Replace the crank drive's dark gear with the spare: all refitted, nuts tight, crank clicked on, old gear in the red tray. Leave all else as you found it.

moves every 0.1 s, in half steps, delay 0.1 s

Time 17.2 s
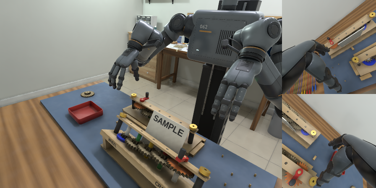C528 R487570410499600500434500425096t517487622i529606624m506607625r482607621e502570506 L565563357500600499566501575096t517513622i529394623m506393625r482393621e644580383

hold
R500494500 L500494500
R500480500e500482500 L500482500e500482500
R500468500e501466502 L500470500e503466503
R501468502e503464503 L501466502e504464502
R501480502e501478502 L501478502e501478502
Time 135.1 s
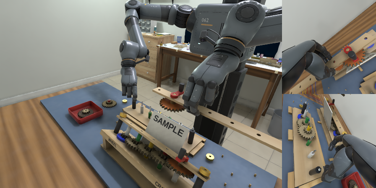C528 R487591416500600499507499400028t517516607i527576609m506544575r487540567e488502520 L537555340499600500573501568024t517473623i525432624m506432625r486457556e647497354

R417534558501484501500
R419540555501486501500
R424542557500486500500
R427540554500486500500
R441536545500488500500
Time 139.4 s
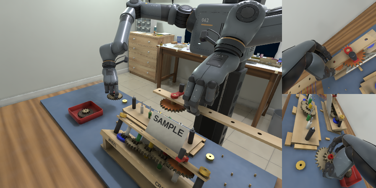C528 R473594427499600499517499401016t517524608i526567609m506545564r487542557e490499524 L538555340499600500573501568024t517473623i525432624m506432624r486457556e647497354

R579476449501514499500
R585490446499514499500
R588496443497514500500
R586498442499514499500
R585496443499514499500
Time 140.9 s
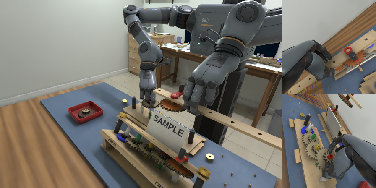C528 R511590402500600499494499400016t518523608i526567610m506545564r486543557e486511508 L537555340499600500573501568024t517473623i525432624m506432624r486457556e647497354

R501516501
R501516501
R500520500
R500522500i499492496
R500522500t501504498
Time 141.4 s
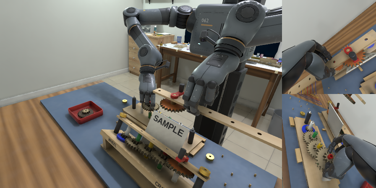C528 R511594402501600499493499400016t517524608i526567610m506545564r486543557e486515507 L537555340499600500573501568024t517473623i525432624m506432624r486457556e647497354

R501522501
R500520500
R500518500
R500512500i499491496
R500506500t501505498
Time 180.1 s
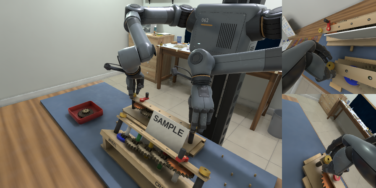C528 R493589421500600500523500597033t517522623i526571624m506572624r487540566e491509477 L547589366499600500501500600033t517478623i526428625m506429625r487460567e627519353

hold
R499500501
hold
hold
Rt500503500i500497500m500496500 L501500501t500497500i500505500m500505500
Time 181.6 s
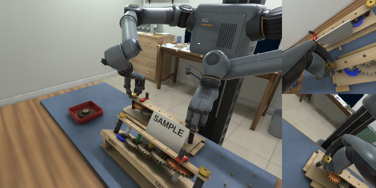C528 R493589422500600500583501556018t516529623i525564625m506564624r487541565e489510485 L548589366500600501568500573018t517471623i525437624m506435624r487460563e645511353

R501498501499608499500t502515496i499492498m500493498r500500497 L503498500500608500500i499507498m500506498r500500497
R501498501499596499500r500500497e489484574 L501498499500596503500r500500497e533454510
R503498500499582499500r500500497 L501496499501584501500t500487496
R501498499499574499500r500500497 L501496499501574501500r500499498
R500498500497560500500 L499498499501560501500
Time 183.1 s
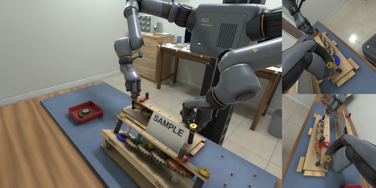C528 R493589421499600500532500405017t517529623i525564625m506563624r486543556e490492518 L548589366499600500554500416017t517470623i525438624m506435624r486457557e638503352

R501500501499538499500 L497498503500540497500
R503500500499538499500e500532531 L497498503500540500500
R501500499500544500500 L497498503500546500500
R501500499500558500500 L497496503499558499500
R500500500499568501500 L497498503499568499500
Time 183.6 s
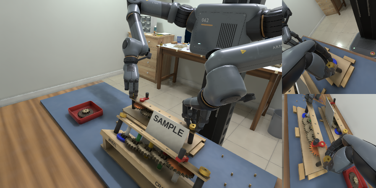C528 R493589421499600501490500401017t517529623i525563625m506563624r486543556e490499525 L548589365499600500513500401018t517471623i525438624m506436624r486457557e628508352

R499500499499578501500 L497498503500578500500e434514507
R499500499499594501500 L497498503499594499500
R499498499499606501500 L497498503499606499500e421504520
R499500499499610501500 L497498503499610499500e425492521
R499500499500612500500 L497498503499612499500
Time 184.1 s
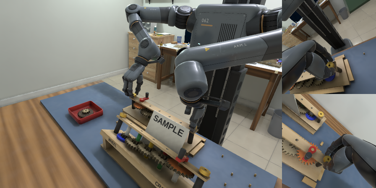C528 R493589421500600499417499445017t517529624i525563625m506563624r486543556e488511518 L548590365498600500432499427018t518471623i525437624m506436624r486457557e610510356

R499500499501612501500e491536395 L497498503499610499500
R499500499503594503500e497522407 L497498503497594497500
R500498497503550503500 L499498504497552497500
hold
L500498503
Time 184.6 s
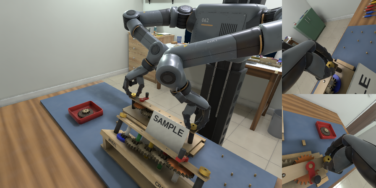C528 R493589421499600499400499505017t516529623i525563625m506563624r486543556e486517502 L548590365499600500402499482018t518471623i525437625m506436624r486457557e603509359

hold
Rt502509498i500496499m500497499 Lt499491498i500504499m500503499
Rt500502500i500499500m500499500 Lt500499500i500501500m500501500
Rt500499500i500501500m500501500 Lt500501500i500499500m500499500
Rt500499500i500502500m500501500 Lt500501500i500499500m500499500
Rt500498500i500502500m500502500 Lt500502500i500498500m500498500
Rt501498500i500503500m500503500 Lt500502500i500498500m500497500
R499500501501502499500t501494500i501506500m500507500r500499503 Lt500505500i501494500m500495500r500501503
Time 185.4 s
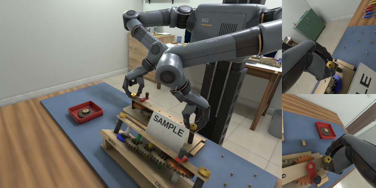C528 R493589421499600499400499505023t516526624i525565625m506566625r486543556e486517502 L548589365499600500402499482023t518473623i525434625m506434624r486457557e603509359

Rt501496500r500499505 L500500500r500501505
R500500503500500500500m500504500r500499505 Lt499503500m500497500r500501505
Rr500499505 Lr500501506
Rr500499505 Lr500501505
Rr500499504 Lt500501500r500501504
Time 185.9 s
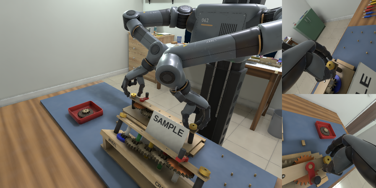C528 R493589421499600500400499505033t517522624i526571625m506572625r487542562e486517502 L548589365499600500402499482032t517477623i526428625m506429624r487459564e603509359

Rr500499503
Rr500499502
R500498500500482500500 L500498500500484500500
R500498500500442500500 L501498501500442500500
R500498500500408500500e502462578 L501498501500406500500e525500489
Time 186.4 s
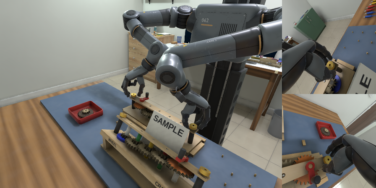C528 R493589421499600500400499494033t517522624i526571625m506572625r487540567e486515506 L547589366499600500404499472033t517478623i526428625m506429624r487460566e604510358

R501498501500392500500 L501498501501392501500
R504498501499390499500 L501496499501390501500
R503500503499390499500e519460572 L501498499500392500500e566494479
R501498501499396499500 L501498499500396500500
R500498503499408499500 L503500500501408501500e569482487
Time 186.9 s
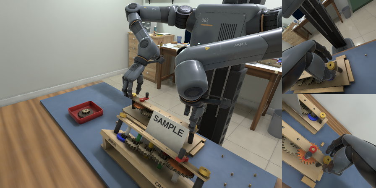C528 R493589421498600500450500414033t517522624i526571625m506572625r487540567e490504525 L548589366500600499471499404033t517478623i526428625m506429624r487460566e620509353

R501500501499420499500 L501500501501420501500
R497498500499430499500 L500498500501430501500
R499498499499446499500 L500498500501446501500
R499498499500456500500 L501500501501456501500
R496500501501460501500e500468466 L501500501501458501500e533482501
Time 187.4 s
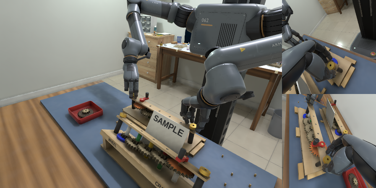C528 R494589421499600499513499401033t517522624i526571625m506572625r487540567e490492520 L548589366500600500535500406033t517478623i526428625m506429624r487460566e633505352

R497498500501460501500 L500500500501460501500
R501500501500456500500 L500498500500458500500
R501500501501444499500 L501500501500446500500
R503500503501434499500 L500500500499434501500
R504498499501430499500 L500500500499432501500e527458510
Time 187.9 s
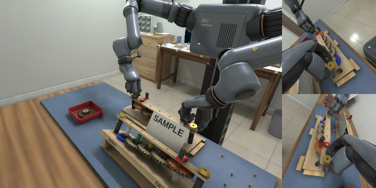C528 R493589422499600499555500416033t517522624i526571625m506572625r487540567e488497516 L548589366500600500573500432033t517478623i526428625m506429624r487460566e643499353

R503498500500440500500 L500498500500442500500
R500500500500452500500 L500498500500452500500e504460510
R499502501501458499500 L501500501500458500500
R500500500501458499500 L500500506501460501500e527514501
R500500500500458500500 L501500504500458500500
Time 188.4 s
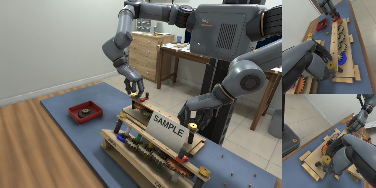C528 R493588422500600499588499453033t517522624i526571625m506572625r487540567e487504507 L548589366500600500597500474033t517478623i526428625m506429624r487460566e646493355

R501502499501450501500e498512456 L503502500500448500500
R500500500501438501500 L499500499499436501500
R497500500501430501500 L499500499499430501500
R499502501501418501500e506514429 L497500500499418501500
R500500500501402501500 L497500500500402503500
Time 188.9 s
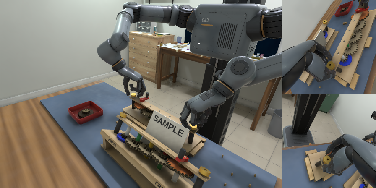C528 R493589422500600499600500507033t517522624i526571625m506572625r487540567e487508493 L548589366501600500596499529033t517478623i526428625m506429624r487460566e651505354

R499500499501394501500e517506426 L497500500500392503500
R499500499501392501500 L497500500500390500500e417540487
R499500499501392501500 L497500500499392499500
R499502499501394501500 L497502500499394499500e405536499
R500502500500424503500 L500502503500424497500
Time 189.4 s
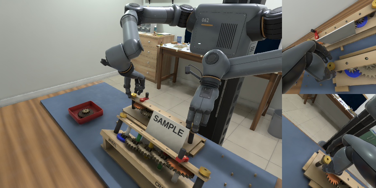C528 R493589421501600499548500587033t517522624i526571625m506572625r487540567e491509478 L548589366498600501527499596033t517478623i526428625m506429624r487460566e632516352

R500500500500462503500 L500500503499462496500
R500498500500486503500 L500500503500486497500
hold
L500500500
R500500500500500500500
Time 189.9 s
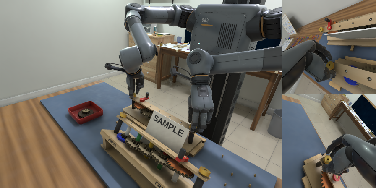C528 R493589421500600500523500597033t517522624i526571625m506572625r487540567e491509477 L547589366499600501500499600033t517478623i526428625m506429624r487460566e627518353

hold
Rt500503500i500498500m500498500 Lt500499500i500503500m500501500
Rt500506500i499494500m500492500 Lt500494500i499506499m500507500
R500502500m500494500 Lt500490500m500510500
Rt500505500i499494500m500494500 Li499505500m500505500
R500500500500502500500t500504500i499495500m500495500 L500500500t500497501m500500499
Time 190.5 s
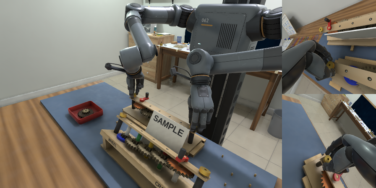C528 R493589421500600500523500597022t517527624i525566625m506566625r487540567e491509477 L547589366499600501500499600020t517471624i525434624m506435625r487460566e627518353

Rt500502499i500498499m500498499 L500500500t500503500i500504500m500499499
R500500500500504500500t501508498i500496499m500496498r500500498 L500500500499504499500t500497499i500501499m500504499
R500500500500538500500t501514496i500494498m500494497r500500497e499498504 L500500500499538499500t501490497i500503499m500507499r500500498
R501500501500580500500t502516496i499492498m500493497 L500500500500580500500t501488497i500504498m500507498r500500497
R501498501500602500500i499491497m500492497r500500497e487506533 L501498501501604501500i500505499
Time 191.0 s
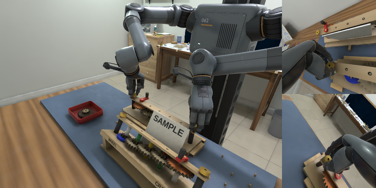C528 R493589421500600500551500586018t516529623i525564625m506564624r487540564e491509479 L547589366500600500529500596019t517471623i525436624m506436625r487460565e634515352

R501500501499608499500r500500497 L503498500500610503500t501487497m500506498r500500497
R501500501499610499500t502516496r500500497e485490561 L503498500500610503500t501485496i500505499m500507498r500500497e583456513
R501498501499608499500r500500497 L503498500500610500500m500507497
R500498500499598499500 L501500499500600500500m500508497r500500497
R501498499499584499500t503516495r500501497 L501500499501586501500t500486496
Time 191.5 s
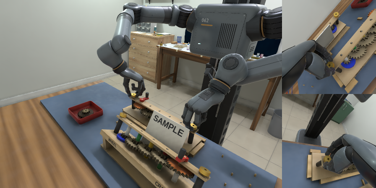C528 R493589422500600499600500505017t516529624i525563624m506563624r487540560e487507496 L548589367501600500596499528018t518470623i525436624m506436624r487460560e652505354

R501498499500574500500e497480559 L503498497501576501500e490448504
R501498499500562500500 L501498499501562501500r500499498
R501498499499550499500r500501499 L500498497501550501500
R501498499499544499500 L500498494500544500500e465460502
R501498499499542499500 L500498494497542500500r500499499e476488499
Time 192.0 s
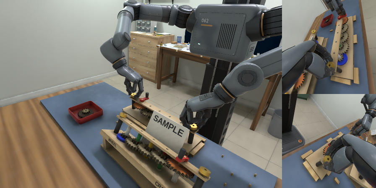C528 R493589422500600499587500450017t517529623i525563624m506563624r487542557e487503509 L548589366499600500596501472018t518470623i525436624m506436624r487459558e646492355

R500500500500542500500 L500500500499544499500
R500500500500552500500e507472533 L501500501501554499500
R497500500500566503500 L500498500501566499500
R497500500500570503500 L499498501501572499500
R497500500499560501500 L499498501501562499500
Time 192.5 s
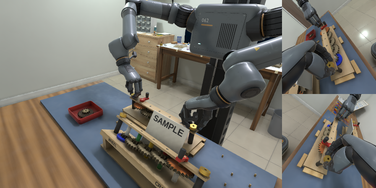C528 R493589422499600500549501413017t517530623i525564624m506563624r487542557e489496517 L548589365499600499569500427018t518470623i525436624m506436625r487458557e640499353

R497500500497548500500 L497498503501548499500
R497498500499542499500 L497498503500542500500
R500500500499538499500 L499500501500540500500e466514497
R501500499499538499500 L499500501500538497500
R501500499500542500500 L499498501500542497500
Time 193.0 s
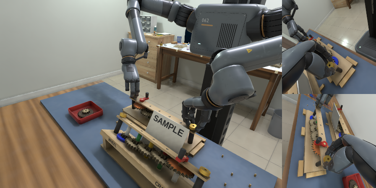C528 R493589421499600500511500401017t517529623i525563624m506563624r487542557e490494521 L548589365499600500535500406018t518471624i525437624m506436625r487458557e632504352

R500500500500554500500 L499498501500556500500
R500500500499568501500 L499500501500570500500t499485496r500499499e442518504
R499500499499580501500 L497500503499580499500
R499500499497594500500e490538482 L497500503499594499500e422514516
R499500499499606501500 L497500503499606499500
